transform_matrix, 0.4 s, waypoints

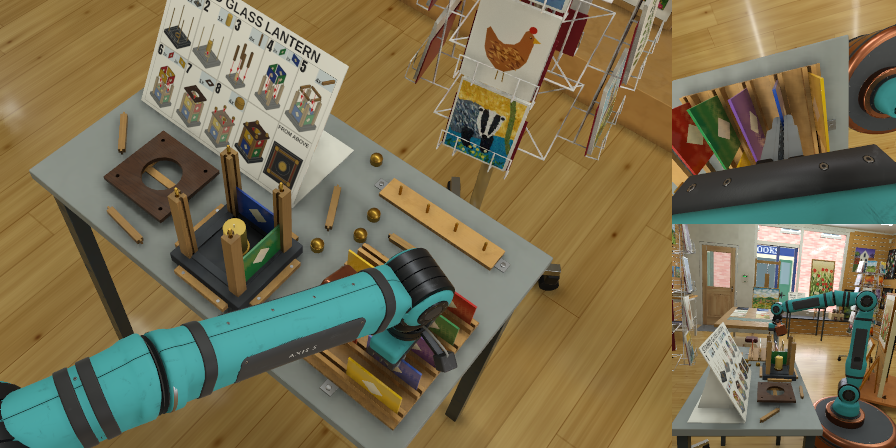R 553 -199 74, 0 0 -100, -100 2 0, 3. Camera 78 -397 1172, 46 32 -83, 62 -78 4
matrix: -0.017 -1.000 0.000 0.553 -1.000 0.017 0.001 -0.199 -0.001 0.000 -1.000 0.074; gripper: 0.003

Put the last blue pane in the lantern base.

matrix: -0.017 -1.000 0.001 0.553 -1.000 0.017 0.000 -0.198 0.000 -0.001 -1.000 0.120; gripper: 0.000
